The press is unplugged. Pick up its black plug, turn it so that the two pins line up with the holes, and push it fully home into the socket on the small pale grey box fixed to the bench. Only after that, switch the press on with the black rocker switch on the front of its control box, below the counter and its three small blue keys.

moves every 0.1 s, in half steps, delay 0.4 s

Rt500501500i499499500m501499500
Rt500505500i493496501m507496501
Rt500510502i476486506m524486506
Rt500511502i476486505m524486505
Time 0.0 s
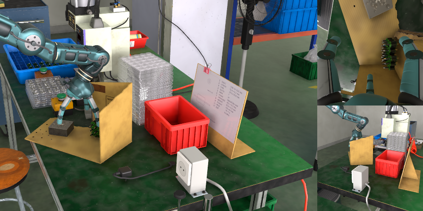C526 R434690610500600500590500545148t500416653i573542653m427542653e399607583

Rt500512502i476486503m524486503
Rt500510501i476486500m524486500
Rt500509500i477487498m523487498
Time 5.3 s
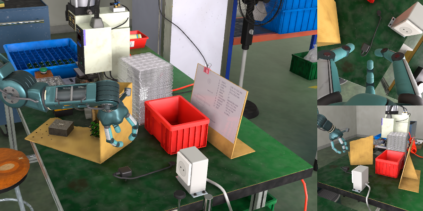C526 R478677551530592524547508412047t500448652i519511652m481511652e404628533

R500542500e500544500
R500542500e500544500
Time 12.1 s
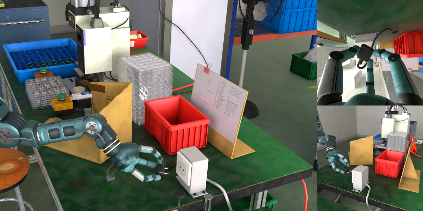C526 R505696543581548534490454588032t500462656i514508654m484509654e391666542

R524512509478490479500
R517508508488494488500
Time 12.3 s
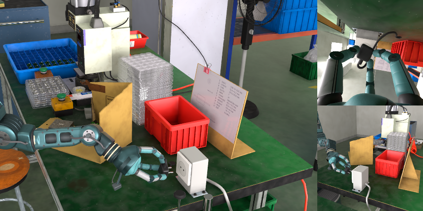C526 R507697543585540535474474593032t500462656i514508654m484509654e388668542

hold
R500498500
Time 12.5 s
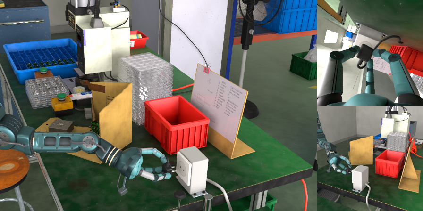C526 R510698544587533535465493593032t500462656i514508653m484509654e388668542

hold
hold
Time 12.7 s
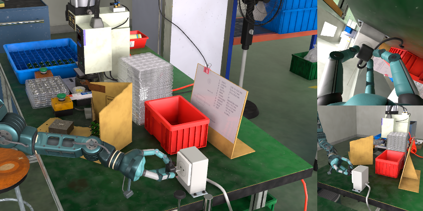C526 R512699544588531536462499593032t500462656i514508653m484509654e390667542

hold
hold
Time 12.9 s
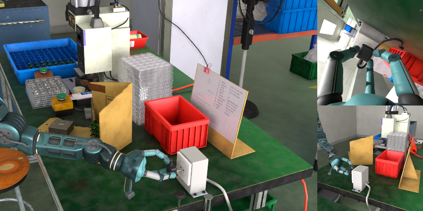C526 R513700545588530536462500592032t500462656i514508653m484509654e391667542

R502500499499500503500
R504502498498500505500
R504500500498500505500
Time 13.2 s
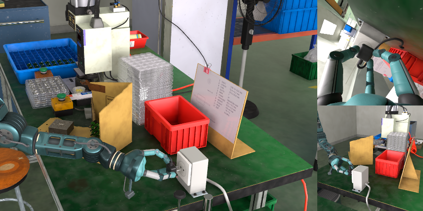C526 R512699545588530536462500593032t500462656i514508653m484509654e390667542

R504502500498500505500
R505500502
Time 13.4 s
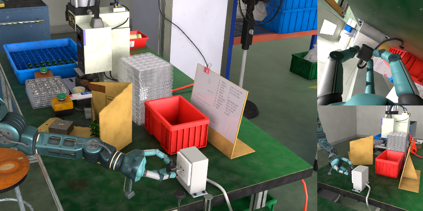C526 R512699545588531536462500593032t500462656i514508653m484509654e390667542

R508500503
R510498507
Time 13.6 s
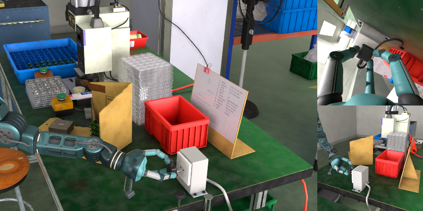C526 R513700544588533536462500593032t500462656i514508653m484509654e391666542

R511498506
R511500506
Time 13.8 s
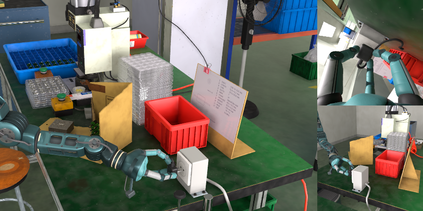C526 R513700545587535535462500593032t500462656i514508653m484509654e392666542

R511500506
R511500506
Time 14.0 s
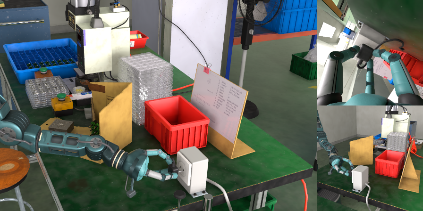C526 R514700545587535535462500593032t500462656i514508653m484509654e393665542

R514500507
R515500509
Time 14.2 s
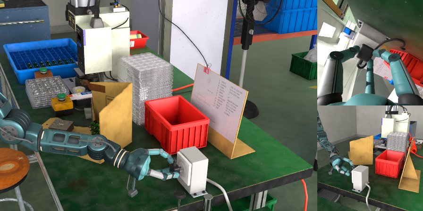C526 R515700545587535535462500593032t500462656i514508653m484509654e394664543

R503504501
R497502499
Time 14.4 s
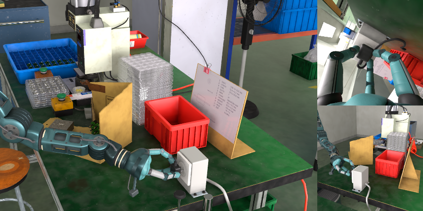C526 R516700546587535535463500593032t500462656i514508653m484509654e395663543

hold
R497500499
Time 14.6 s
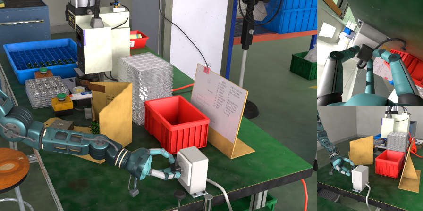C526 R517700546587534535463500593032t500462656i514508653m484509654e396662543

hold
hold
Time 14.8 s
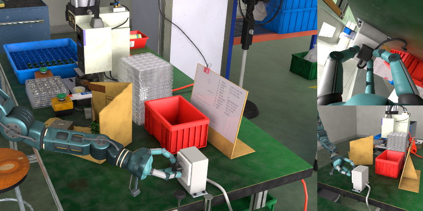C526 R517700546587534535462500593032t500462656i514508653m484509654e397662543

R498500501t500501498i504502500m503498498
Rt500475497i512507500m491505500
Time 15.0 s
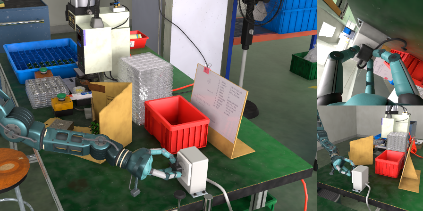C526 R517700546587534535462500593032t500462656i514508653m484509654e396663543

Rt500475497i510506498m489506499
Rt500472496i511506499m489507499
R500498500t500491498i502501500m493504500
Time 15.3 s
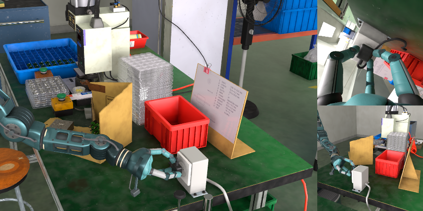C526 R517700546587534535462500593032t500462656i514508653m484509654e396662543

Rt500506500i498499501m499501501
Rt500514501m502499501
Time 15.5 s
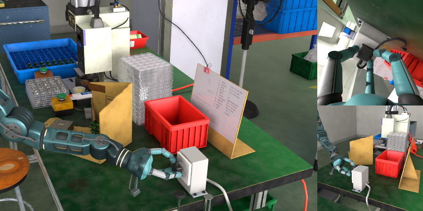C526 R517700546587534536462500593038t500457655i517510653m483510653e396662543

Rt500513500
Rt500508500
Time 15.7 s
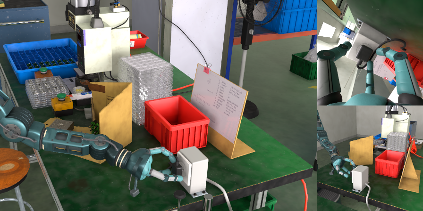C526 R517700546587535535462500593061t500437653i524514652m478513652e396663543

hold
Rt500502500
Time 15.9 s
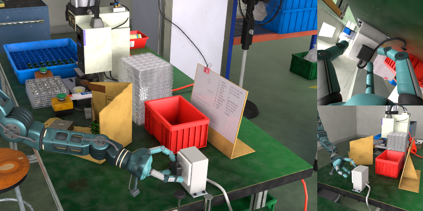C526 R517700546587535535462500593065t500436652i525514653m475515652e396663543

hold
R497500497
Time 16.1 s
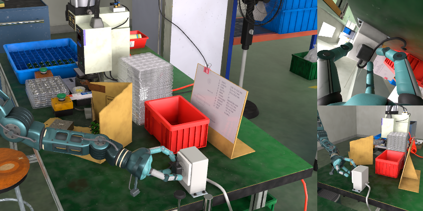C526 R517700546587534535462500593055t500446653i523513653m476514653e396663543

R483500490
R469498479
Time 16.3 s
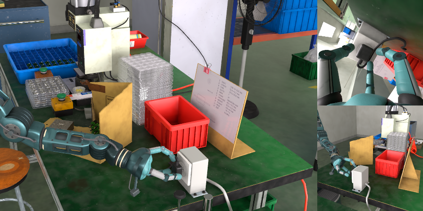C526 R517700546587534536462500593052t500449653i522513653m476514653e396663543

R473498468
R486498463
R496500476
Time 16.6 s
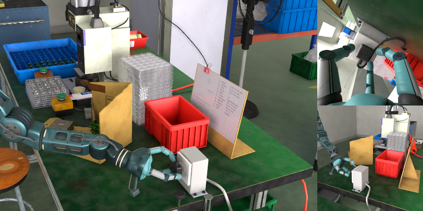C526 R516700546587535536462500593052t500450653i522513653m477513653e396663543

R500502491
hold
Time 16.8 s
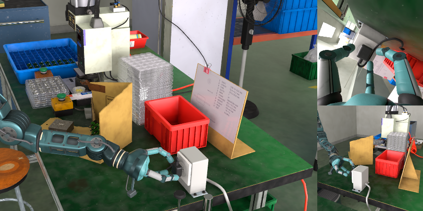C526 R513700544587535535462500593052t500450653i522513653m477513653e392666542

hold
Rt500501500
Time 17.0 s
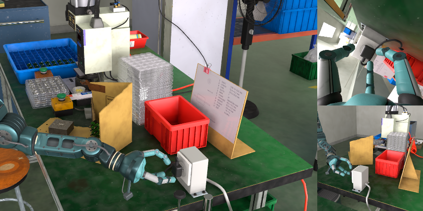C526 R512699540587535535462500593052t500450653i522513653m477513653e390667540

Rt500509503i499499502m502499502
Rt500533504i499499506m499500506
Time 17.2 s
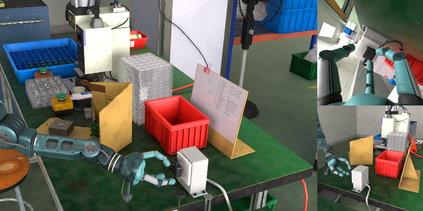C526 R512700539587535536462500593052t500450653i522513653m477513653e390667540

Rt500556498i494497507m506497507
Rt500569484i497498507m507496506
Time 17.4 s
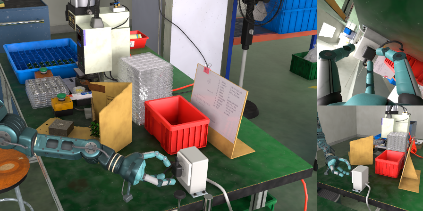C526 R512700539587535535462500593052t500450653i522513653m477513653e390667540

Rt500554479i494496503
Rt500531483i495497500
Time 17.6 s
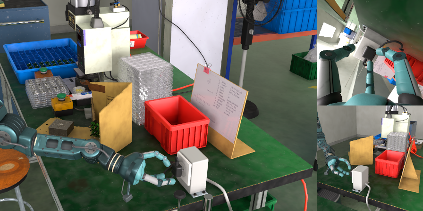C526 R512700539587534535462500593050t500452653i522513653m477513653e390667540

Rt500507495m504498499
Rt500497502i496498497m504498496
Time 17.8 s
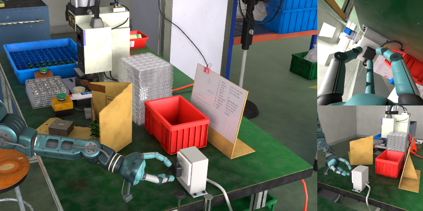C526 R512700539587535535462500593032t500479657i522513659m477513658e390667540

Rt500490507i495497485m509495484
Rt500478512i498499466m504498466
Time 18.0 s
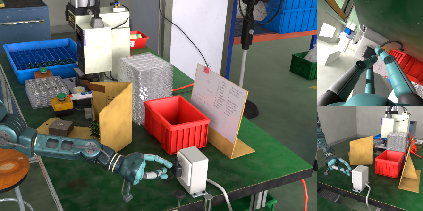C526 R512700539587535535462500593027t500522645i520512662m482511662e390667540

Rt500471513i502501457m495503458
Rt500477510i508505469m490506468
